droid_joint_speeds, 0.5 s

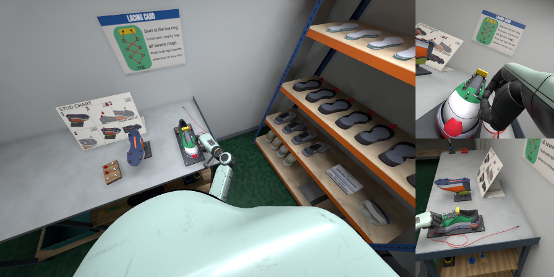R joints 48 -1 103 64 -63 -52, 557 -215 85, 57 24 -79, 82 -9 57, 0, tips 22 46 130, 25 63 131, 8 55 75, -14 52 67. Torso joints 712. Base. Camera 94 -35 822, 51 -28 -81, -48 -88 0

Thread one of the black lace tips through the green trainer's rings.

[0.00, 0.00, -0.01, 0.01, 0.00, -0.02, 1.00, -0.004, -0.022, 0.015, -0.006, 0.020, 0.015, 0.000, 0.000, 0.000, 0.000, 0.000, -0.002, 0.000, 0.000, 0.000, 0.000]
